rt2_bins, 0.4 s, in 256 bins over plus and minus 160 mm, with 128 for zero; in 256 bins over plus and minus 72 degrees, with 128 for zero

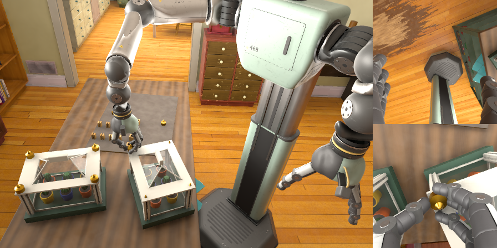R 575 -207 167, -6 5 -100, -80 59 7, 19, tips 0 -15 144, 23 6 143, 0 22 148, -23 6 143. L 448 383 377, -1 0 -100, 40 -92 0, 126, tips 0 76 145, 23 -74 147, 0 -74 147, -23 -74 147. Base. Camera 931 440 847, -56 -56 -61, -74 67 6

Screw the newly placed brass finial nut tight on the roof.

0 127 127 128 128 128 83 246 128 128 128 128 128 128 128 128 128 128 128 128 128 128 128 128 128 128 0 128 128 128 128 128 128 128 128 128 128 128 128 128 128 128
